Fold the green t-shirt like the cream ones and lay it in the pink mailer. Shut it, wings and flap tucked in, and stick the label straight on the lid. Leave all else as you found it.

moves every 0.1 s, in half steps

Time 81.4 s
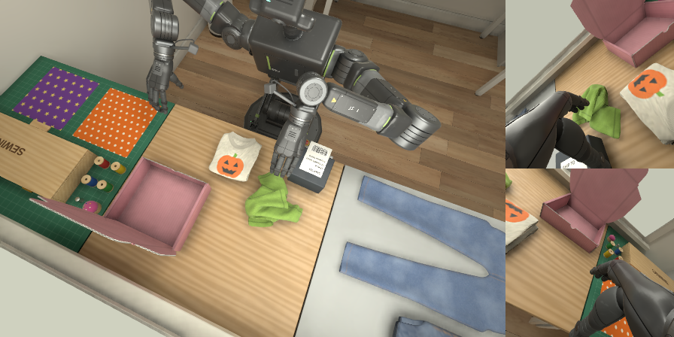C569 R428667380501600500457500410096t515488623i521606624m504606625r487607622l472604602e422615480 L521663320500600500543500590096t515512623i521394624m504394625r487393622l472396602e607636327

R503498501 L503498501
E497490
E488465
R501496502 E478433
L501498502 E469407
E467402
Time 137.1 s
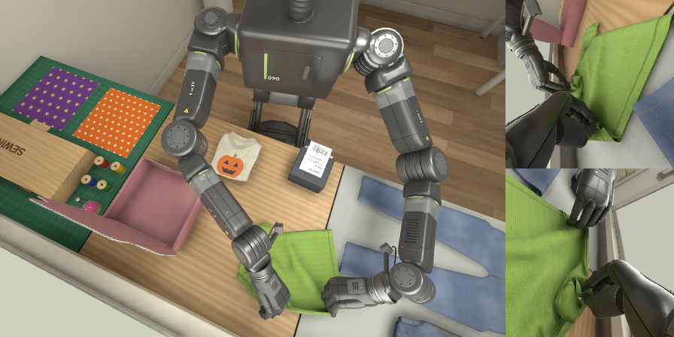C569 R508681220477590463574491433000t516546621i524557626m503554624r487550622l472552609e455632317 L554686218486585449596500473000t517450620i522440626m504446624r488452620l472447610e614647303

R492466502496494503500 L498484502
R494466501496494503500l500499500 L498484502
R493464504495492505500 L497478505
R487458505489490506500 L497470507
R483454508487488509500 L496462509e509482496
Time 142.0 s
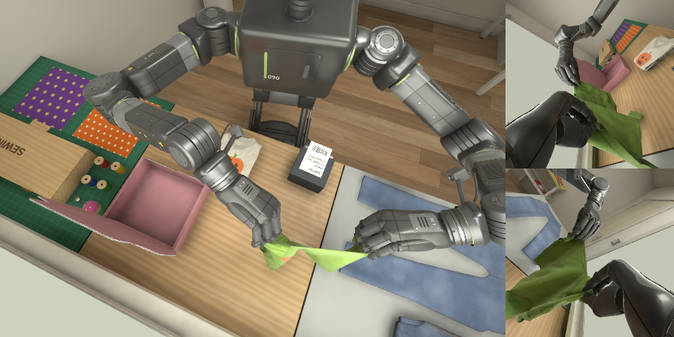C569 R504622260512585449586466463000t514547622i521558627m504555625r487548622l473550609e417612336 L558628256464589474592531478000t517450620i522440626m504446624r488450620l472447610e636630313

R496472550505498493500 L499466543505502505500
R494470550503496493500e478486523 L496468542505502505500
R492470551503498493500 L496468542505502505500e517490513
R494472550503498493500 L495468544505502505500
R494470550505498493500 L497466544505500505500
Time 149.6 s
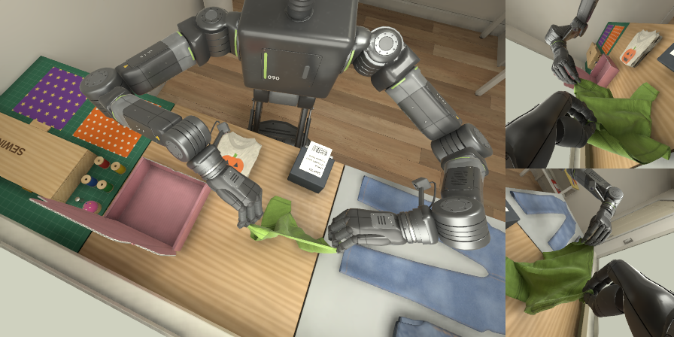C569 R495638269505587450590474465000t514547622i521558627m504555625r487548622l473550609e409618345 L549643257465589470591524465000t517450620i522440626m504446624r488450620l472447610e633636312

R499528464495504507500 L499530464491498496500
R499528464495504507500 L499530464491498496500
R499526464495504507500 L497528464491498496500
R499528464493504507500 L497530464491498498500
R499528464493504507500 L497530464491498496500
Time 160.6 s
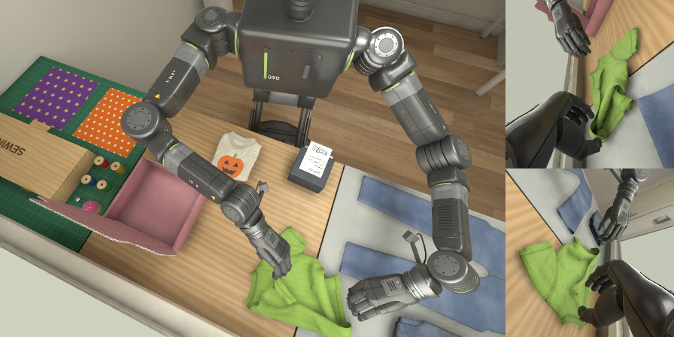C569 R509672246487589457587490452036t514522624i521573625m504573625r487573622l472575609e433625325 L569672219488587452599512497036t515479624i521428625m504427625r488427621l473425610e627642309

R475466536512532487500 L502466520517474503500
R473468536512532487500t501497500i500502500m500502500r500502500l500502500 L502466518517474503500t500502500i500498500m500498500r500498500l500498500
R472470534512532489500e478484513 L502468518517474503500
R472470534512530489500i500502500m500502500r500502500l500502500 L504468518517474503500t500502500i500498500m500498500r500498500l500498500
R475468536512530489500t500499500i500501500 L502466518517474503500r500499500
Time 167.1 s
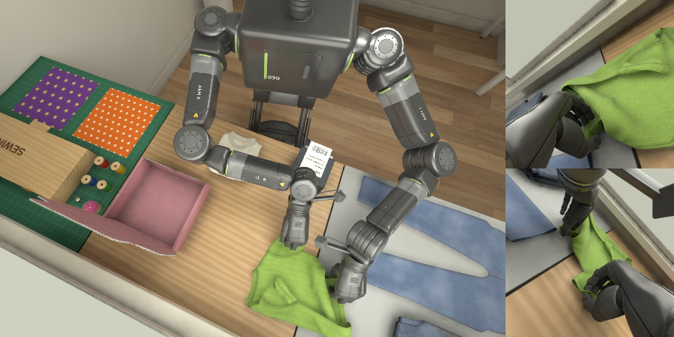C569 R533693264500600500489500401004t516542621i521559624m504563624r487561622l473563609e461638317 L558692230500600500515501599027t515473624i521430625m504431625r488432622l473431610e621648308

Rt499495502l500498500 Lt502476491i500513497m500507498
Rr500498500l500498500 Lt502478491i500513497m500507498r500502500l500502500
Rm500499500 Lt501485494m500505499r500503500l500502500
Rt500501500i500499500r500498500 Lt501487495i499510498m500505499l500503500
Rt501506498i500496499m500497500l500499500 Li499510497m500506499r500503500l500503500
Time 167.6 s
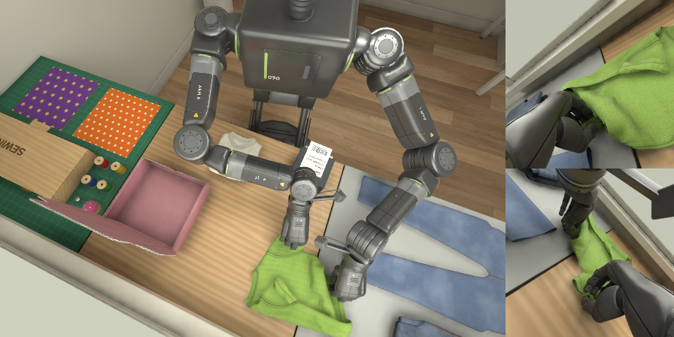C569 R533693264500600500489500401009t515538623i521560624m504562624r487558622l473560609e461638317 L558693230500600500515500599001t517454619i521439624m504437624r488437622l473435610e621648308

Rt501511496i500494498m500496499 Lt501486494i499512496m501507498r500503500l500503500
Rt502515494i500492497m500495498l500499500 Li500512496r500504500l500503500
Rt502515493i499491497m500495498r500499500l500499500 Lt502484493i500514496m501507498l500503500
Rt502517492i499489496m501495499 Lt502483491m500508497
Rt503519490i499487495m501495499l500499500 Lt502481490i499515494r500501500
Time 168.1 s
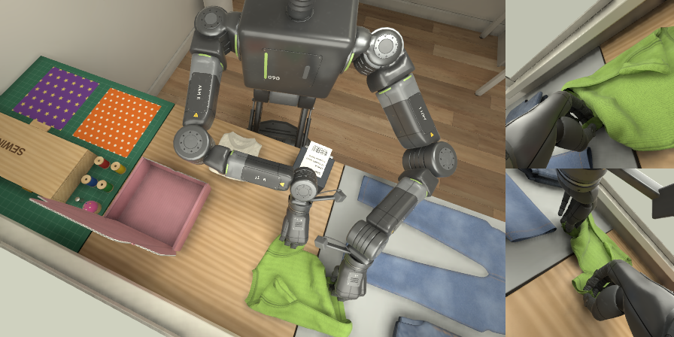C569 R533693264500600500489500401000t515545620i521558624m504556623r487557622l472559609e461638317 L558693230500600500515500599000t517454620i521439624m504439624r488441622l473439610e621648308

Rt504521489i499485494m501495498r500499500l500499500 Lt502480489i499517494m500509497r500502500l500502500
Rt504522489i499484494m500494498r500498500l500498500
Ri499483494 Lt503479489
Rt504523488i500482493r500498500l500498500 Li499518493m500509496r500501500l500501500
Rt504524487i500481492m500493497r500498500l500498500 Lt502478489m500510496r500501500l500501500
Rm500492497
Ri500481492 Li500519493m501510496r500501500l500501500
Lt503478488r500501500l500501500
Rr500499500l500499500 Li499520493m501510496l500502500
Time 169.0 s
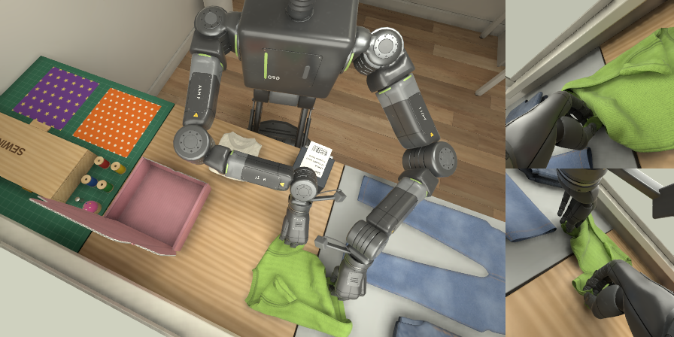C569 R533693264500600500489500401000t515547620i522558625m503555624r487553622l472555609e461638317 L558692230500600500515500599000t518453620i522438625m504441625r488444622l473442610e621648308

Ri498481492 Li498520492r500501500
Rt504523487 Lt502477487m501510495
Li500521492m501510496r500501500
Rt504523487m501492496r500499500l500499500
hold
Lm501510495r500501500
Lt502476487l499501500
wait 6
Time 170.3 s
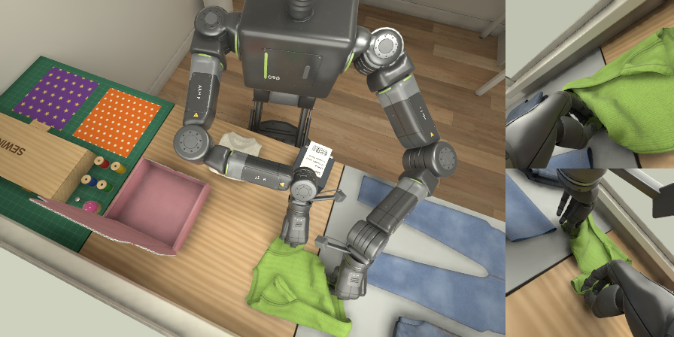C569 R533693264500600500489500401000t516548620i525556625m503555624r487552622l472553609e461638317 L558692230500600500515500599000t518453621i521439626m505442625r488447622l472445609e621648308

R493490506 L503494505500502500500
R487480509 L507484507500504500500
R486474511498498500500 L510476508500506498500m500511495
R486474513498496500500 L510472508
R485478517500496500500 L507478513500504500500
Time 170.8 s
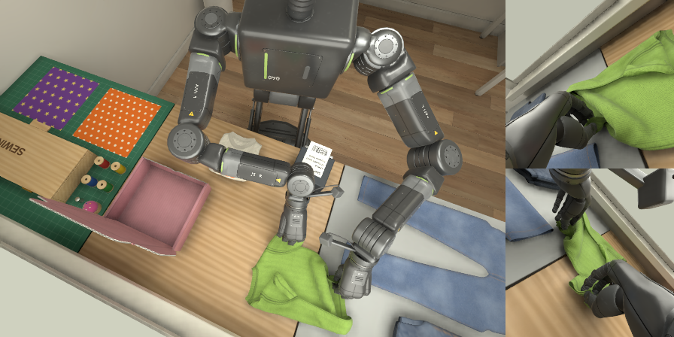C569 R530689266500600499491499400000t516548620i525556625m503555624r487552622l472553609e457636317 L560689231500600500518500598000t518453621i522439626m504442625r488447622l472445609e623647308

R484480520500496500500 L505486515i498522491r500501500
R486482519500496500500 L504492518500504500500
R484482520500496500500 L504492518
R486482519502496500500 L504492518500502500500
R484484522502496500500 L502492518500502500500
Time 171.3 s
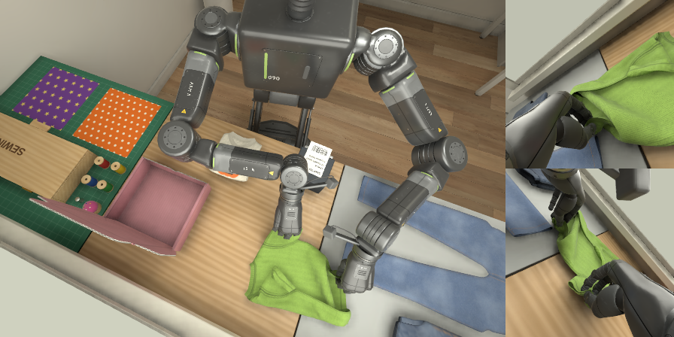C569 R527685270500600500494500400000t516548620i525556625m503555624r487552622l472553609e452635318 L561687235500600500520500598000t516453621i518438626m504442625r488448622l472445609e626646310

R486484521500496500500 L502492518
R484484520500496500500 L504492518500502500500
R486482519500496500500 L504492518500502500500
R484482520500496500500 L504492518500504500500
R484484522500496500500e478488504 L502492518
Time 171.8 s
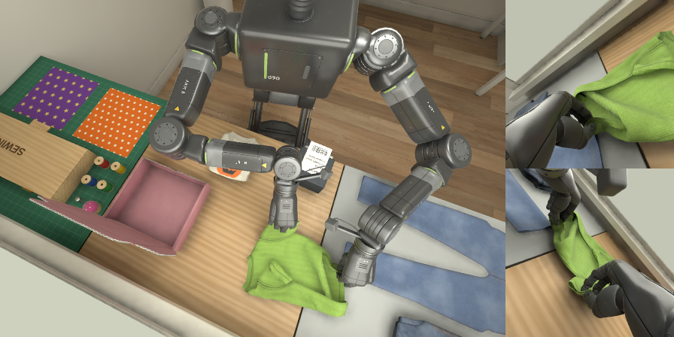C569 R524681275500600500497500400000t516548620i525556625m503555624r487552622l472553609e447633320 L562686239500600500522500598000t516453621i518438626m504442625r488448622l472445609e629645312

R486484519500496500500e478488504 L504492518500502500500
R491490514e486490503
R495494507500498500500
hold
L498498502
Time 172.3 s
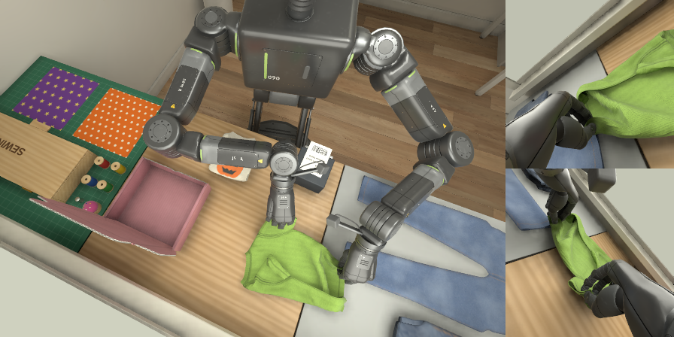C569 R522680277500600500500500400000t516548620i525556625m503555624r487552622l472553609e444631320 L563685241500600500523500597000t516453621i518438626m504442625r488448622l472445609e631645313

hold
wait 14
R492494510500498500500 L494498511500502500500
R484492520 L490498522
R479490525500496498500 L488500529500502500500
R479492525500496498500 L488500529500502500500
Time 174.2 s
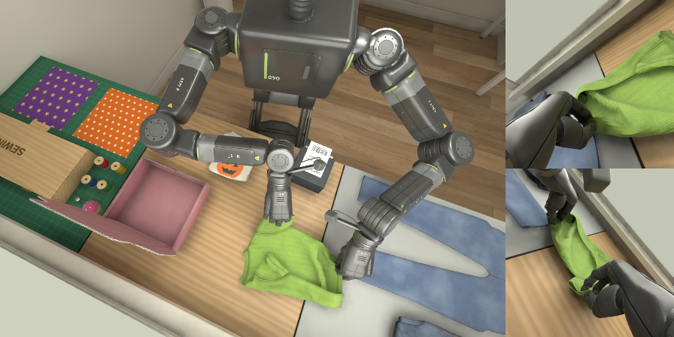C569 R519679280500600500501500400000t516548620i525556625m503555624r487552622l472553609e441631322 L562685244500600500524500597000t516453621i518438626m504442625r488448622l472445609e632645314

R478492523500496500500 L490500529
R480492524500496500500 L490500529500504500500
R480492524500496500500 L490500529
R480492524500496500500 L490498529500504500500
R487490525 L494498532e509494506
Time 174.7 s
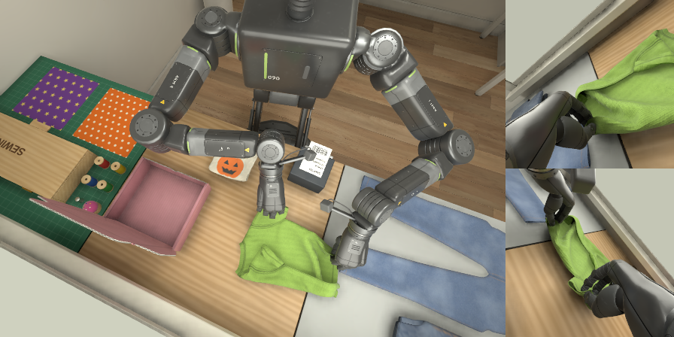C569 R515677285500600500504500400000t516548620i525556625m503555624r487552622l472553609e435631324 L559686250500600500526500596000t516453621i518438626m504443625r488448622l472445609e633646316

R497486525500498500500 L503498534
R503486526500498500500 L507498535500502500500
R505486525 L510498537
R504486528500498500500 L510498537
R503486526500498500500 L510498537502502498500
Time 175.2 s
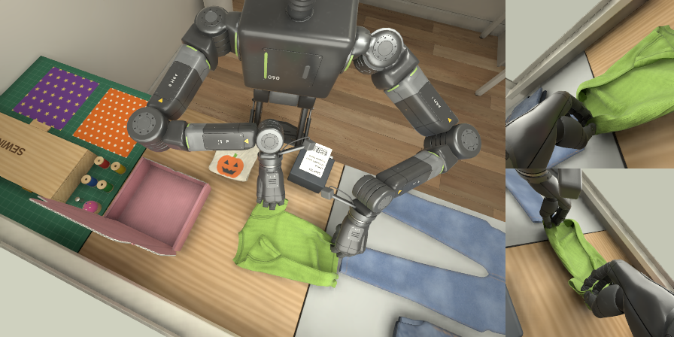C569 R515674291500600500506500400000t516548620i525556625m503555624r487552622l472553609e434630325 L561686258499600500528501596000t516453621i518438626m504443625r488448622l472445609e638645319

R503486526500496500500 L508498537
R503486526 L508498537500504500500
R503486526e503488495 L508498537
R505486524500498500500 L509496535500502500500
R504490518 L505498524
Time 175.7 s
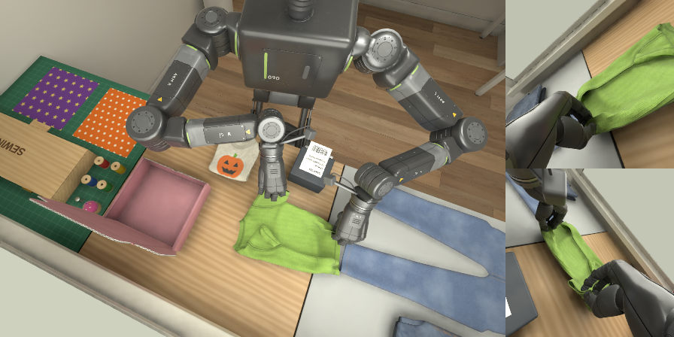C569 R516671297500600500508500400000t516548620i525556625m503555624r487552622l472553609e435628324 L563686267500600500530500595000t516453621i518438626m504443625r488448622l472445609e643644324

hold
L498498502
hold
hold
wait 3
L500498500
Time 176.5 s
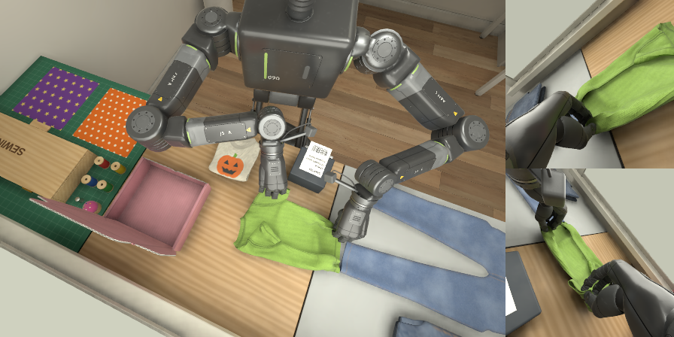C569 R517671297500600500509500400000t516548620i525556625m503555624r487552622l472553609e435628324 L564686268500600500530500595000t516453621i518438626m504443625r488448622l472445609e643643324

hold
hold
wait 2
R495496487498500500500 L498498502498502500500
R494494471496498499500 L500498500496504501500
R494492458494498499500 L500498500496504501500
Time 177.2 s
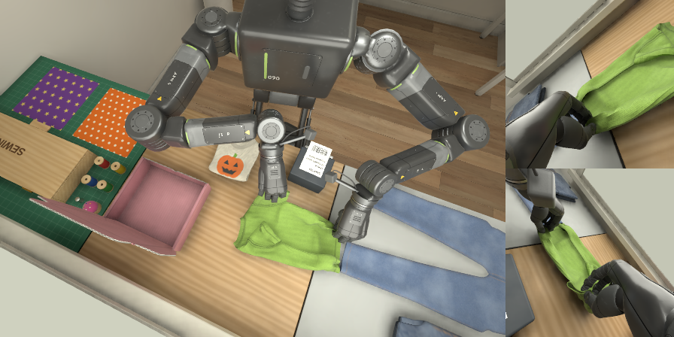C569 R516671294500600498509498400000t516548620i525556625m503555624r487552622l472553609e434628324 L564686268500600499531501595000t516453621i518438626m504443625r488448622l472445609e643643325

R494490458492498500500 L500498498496504501500
R494490460492498500500 L500500498496504501500
R494490460492496500500 L502500498496504501500
R494492460494496499500 L500500500496504501500
R494494460494498499500 L500500500496504501500
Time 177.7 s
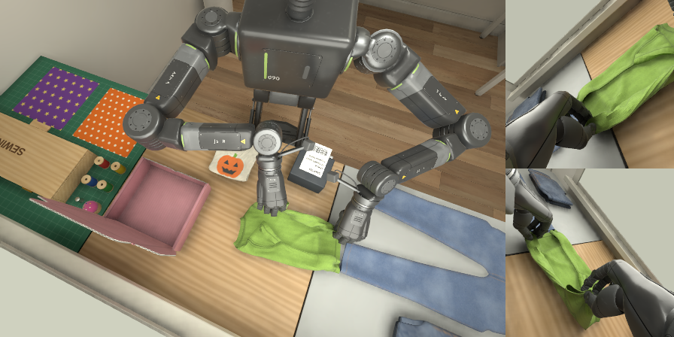C569 R515669283500600493512493401000t516548620i525556625m503555624r487552622l472553609e433627325 L564687267499600496534504594000t517452621i518438626m504443625r488448622l472445609e645643326

R494500460493498497500e496498503 L498500498495504503500
R494508460493498497500e496500503 L499500496
R492512461492498500500 L499500496494504501500
R492516463492498500500 L499500496494504501500
R492514463492496500500 L499500496494504501500
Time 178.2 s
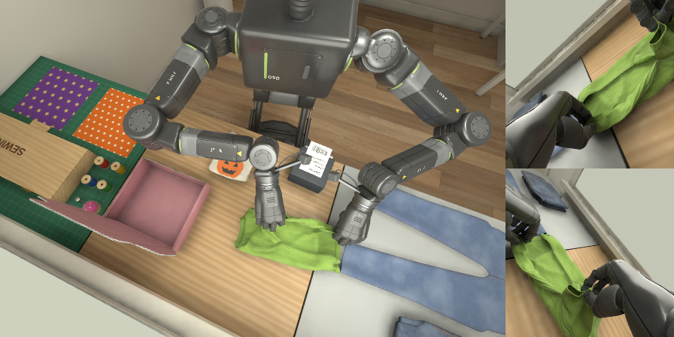C569 R514672273502599487513487402000t516548620i525556625m503555624r487552622l472553609e433628325 L564687265497600492537509592000t517452621i518438626m504443625r488448622l472445609e646643327

R494514462493496497500 L499500496496504503500
R494514462493498497500 L499500496496504503500
R494516462494498499500 L499500496494504501500
R494516469494498499500 L499500496494504501500
R495520475494498499500 L497502496
